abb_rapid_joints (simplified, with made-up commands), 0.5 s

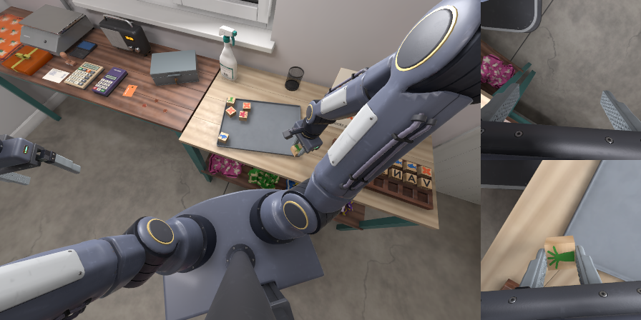R joints -16 15 -44 133 -15 28 69, 291 -321 86, 1 0 -100, 99 13 1, 36. L joints 26 -9 0 105 -18 76 -23, 289 412 294, 0 0 -100, 0 100 0, 110. Torso joints 427. Base. Head -14 66. Camera 29 -14 709, 39 -10 -91, -25 -97 0
T_ROB_R: MoveAbsJ [-15.9,15.3,-44.0,132.7,-15.1,27.7,69.0], v10, fine, tool0;
T_ROB_R: g_MoveTo 36.1;
T_ROB_L: MoveAbsJ [26.5,-9.5,0.1,104.7,-18.3,76.4,-23.4], v10, fine, tool0;
T_ROB_L: g_MoveTo 110.0;
Set_torso [427.0];
Set_base [0.0,0.0,0.0];
Set_head [-14.4,65.9];

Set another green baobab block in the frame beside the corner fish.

T_ROB_R: MoveAbsJ [7.3,9.5,-51.8,127.8,-5.8,29.4,55.1], v300, fine, tool0;
T_ROB_R: g_MoveTo 30.0;
